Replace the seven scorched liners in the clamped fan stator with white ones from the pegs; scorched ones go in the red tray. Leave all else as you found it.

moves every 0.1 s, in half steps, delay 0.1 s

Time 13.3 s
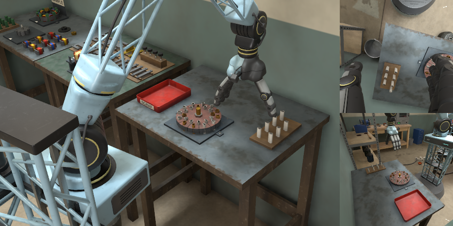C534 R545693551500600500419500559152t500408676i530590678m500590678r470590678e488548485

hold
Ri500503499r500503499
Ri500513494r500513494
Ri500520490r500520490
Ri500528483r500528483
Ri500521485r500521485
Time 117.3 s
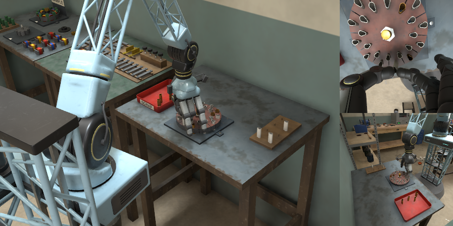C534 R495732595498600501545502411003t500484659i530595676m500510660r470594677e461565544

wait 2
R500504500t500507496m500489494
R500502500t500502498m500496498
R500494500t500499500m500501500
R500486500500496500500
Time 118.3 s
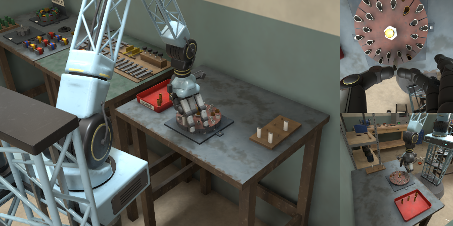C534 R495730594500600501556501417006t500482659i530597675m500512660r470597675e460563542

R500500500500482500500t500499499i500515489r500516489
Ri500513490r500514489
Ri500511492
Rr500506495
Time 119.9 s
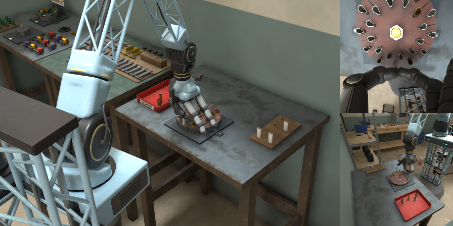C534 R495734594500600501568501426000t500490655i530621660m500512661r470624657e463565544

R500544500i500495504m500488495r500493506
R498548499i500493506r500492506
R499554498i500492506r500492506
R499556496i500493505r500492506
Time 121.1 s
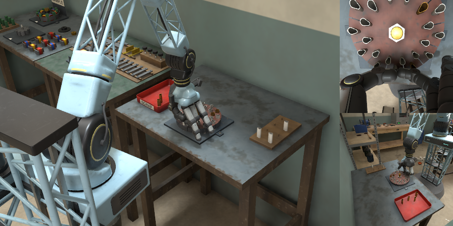C534 R495739594501600500568500426000t500489650i530608670m500511660r470600675e463569548

R500494494499500502500t500491508i500515488m500506500r500523484
R502472494t500490508i500513489m500507500r500519486e502480480
R506460493500496500500t500491507
R515462490500488500500t500496502r500504496
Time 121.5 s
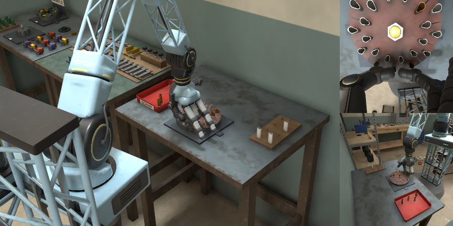C534 R495737593500600500567500426009t500483656i530621660m500515660r470621661e463567545

R532486484500476500500t500499500
R544506480500466500500r500503497
R539522482499472502500r500505496
R522528488500484500500
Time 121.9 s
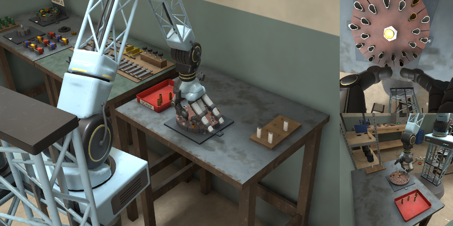C534 R501733590501600500579500438015t500480658i530624657m500518660r470621660e468564540

R507526496500492500500r500503497
R501516498
R502506499
hold
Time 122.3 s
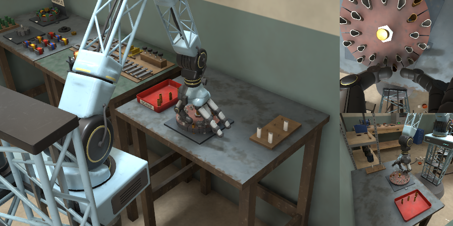C534 R504738589500600500584500445015t500480658i530624657m500518660r470625657e473567541

R500502500
hold
Rt500502500m500498500
R498504499t500505500m500495500
R498506499
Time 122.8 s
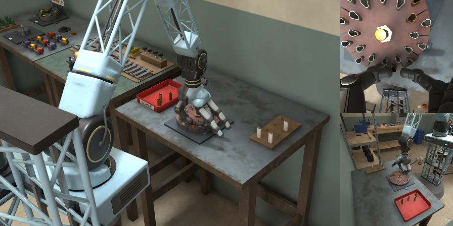C534 R504738589500600500583500445014t500480658i530624657m500518660r470625656e473567541

Rt500499500m500495500
Rt500499500m500495500
Rm500495500
R500502500m500495500
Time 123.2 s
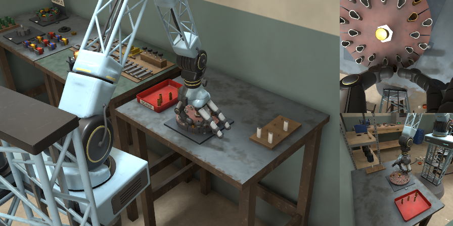C534 R504739589500600500583500445007t500481658i530624657m500512660r470625656e473568542

Rt500507497i500498502m500492495r500497503
Rt500515492i500495505m500481486r500493506
Rt500523486i500493506m500470475r500493506
Rt500524484i500492506m500467471r500492506
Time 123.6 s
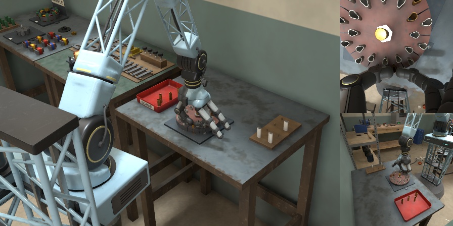C534 R504739589500600500583500445004t500482658i530623658m500509660r470623659e473568542

Rt500525483i500492506m500465470r500492506
Ri500492506r500492506
Ri500492505r500492505
R502500501i500492505r500492505
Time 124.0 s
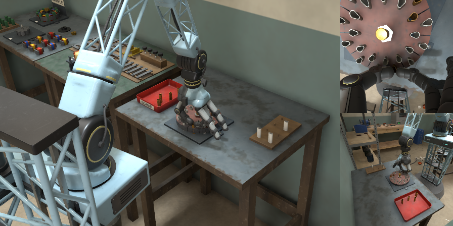C534 R504739589500600500583500445003t500483659i530613666m500509661r470613666e473568542

R502498501i500492505r500492505
R502496501i500492505m500464469r500492505
R502494501i500492504r500492504
R502492501
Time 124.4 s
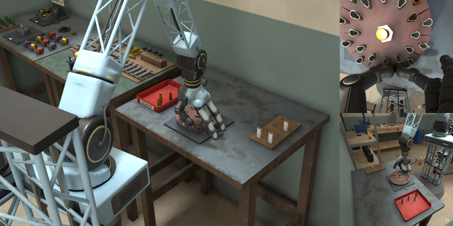C534 R504738589500600500583500445003t500483659i530603673m500509661r470603673e473568542

R500490500
R500486500t500525481i500496501m500465467r500496501
R501484498
R501484498
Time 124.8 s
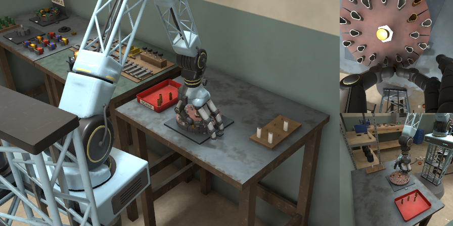C534 R504737589500600500583500445002t500483660i530597675m500509662r470597675e472567541

R501484498
R500478500
R500480500
R500482500
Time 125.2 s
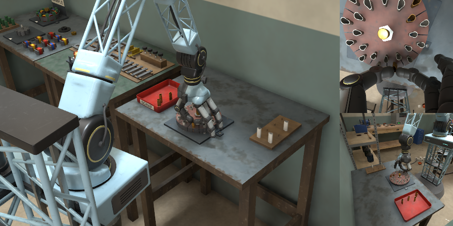C534 R504735589500600500583500445002t500483660i530594676m500509662r470594676e471565540

R502486501
R502484499
R501494498t500523485m500470476
R498496499
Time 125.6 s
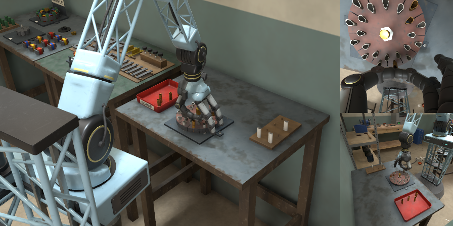C534 R504732589500600500583500445000t500487656i530594676m500503657r470594676e470564538

R498492499
Rm500470475
Rt500522484
hold
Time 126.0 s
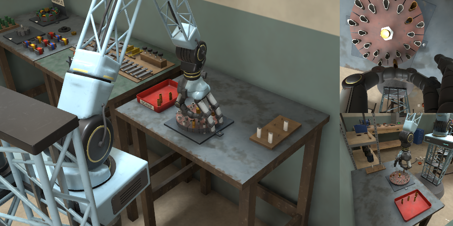C534 R504730589500600500583500445000t500488657i530594676m500504658r470594676e470563537

R500498500t500520485i500502500m500471476r500501500
Rt500512491i500510496m500483486r500510496
R500498500t500498498i500518490m500503498r500519490
Rt500490500i500524484m500516502r500522486
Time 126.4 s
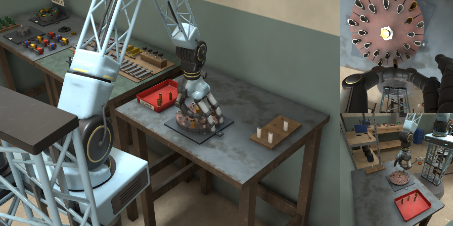C534 R504730589500600500583500445000t500488657i530598675m500504658r470597675e470563537

R500498500t500490501i500521485m500516504r500518488
Rm500512503r500513490
Rt500497501r500507494
Rm500501500r500503497
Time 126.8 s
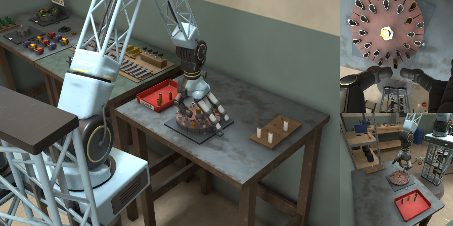C534 R504730589500600500583500445016t500479657i530623659m500519660r470622660e469562537

Rm500499500r500504496
Rt500501500
hold
Rm500499500
R502502499t500501500
R505504497t500501500m500499500
R504512499
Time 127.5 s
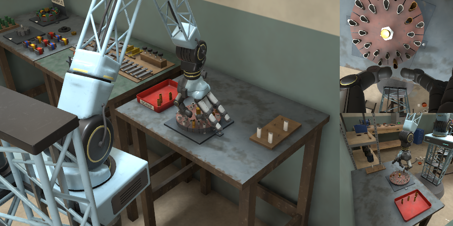C534 R504730589500600500583500445016t500479658i530624657m500519660r470621660e470563537

R502518499
R500516500
R500510500
hold
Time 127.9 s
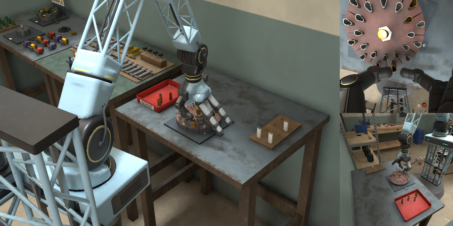C534 R504733589500600500583500445015t500480658i530624657m500518660r470621660e471564539

hold
hold
Rt500502500m500498500r500503497
R500502500t500504500m500495500
Rt500504500
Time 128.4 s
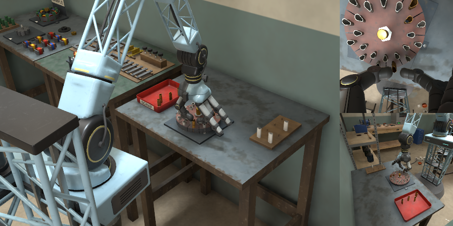C534 R504734589500600500583500445013t500480658i530624657m500517660r470621660e471565539

Rt500499500m500495500r500504496
Rt500499500m500495500
Rm500495500
Rm500495500
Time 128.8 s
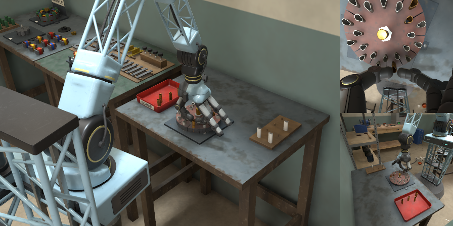C534 R504734589500600500583500445007t500481658i530624657m500511660r470620661e471565539

R498500499t500504498m500497498r500504496
Rt500512494i500495504m500486491r500502498
Rt500519489i500493506m500475481r500499501
Rt500524484i500492506m500467472r500496503
